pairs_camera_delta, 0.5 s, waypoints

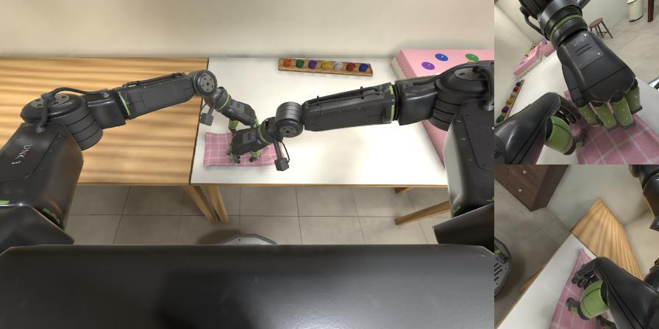R -8 -17 635, 0 37 93, -100 -1 0, 27, tips 15 26 124, 21 68 125, 4 68 125, -12 69 122, -27 70 110. L -11 -97 672, 1 52 86, -100 1 1, 26, tips 15 -26 125, 21 -67 126, 4 -67 126, -13 -68 122, -28 -70 109. Base. Head 0 62. Camera 568, 0 -47 -88

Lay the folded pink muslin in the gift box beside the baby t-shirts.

R: position x=+1 y=+2 z=+3 rotation rx=-0.1 ry=-0.5 rz=+0.2 grip=+4 thumb thumb_x=+0 thumb_y=+0 thumb_z=+0 index index_x=+0 index_y=+7 index_z=+1 middle middle_x=+0 middle_y=+0 middle_z=+0 ring ring_x=+0 ring_y=+0 ring_z=+0 little little_x=+0 little_y=+0 little_z=+0 | L: position x=+0 y=+4 z=+7 grip=+1 thumb thumb_x=+0 thumb_y=+1 thumb_z=+0 index index_x=+0 index_y=+0 index_z=+0 middle middle_x=+0 middle_y=+0 middle_z=+0 ring ring_x=+0 ring_y=+0 ring_z=+0 little little_x=+0 little_y=+0 little_z=+0 | base forward=+0 left=+0 turn_left=+0.0
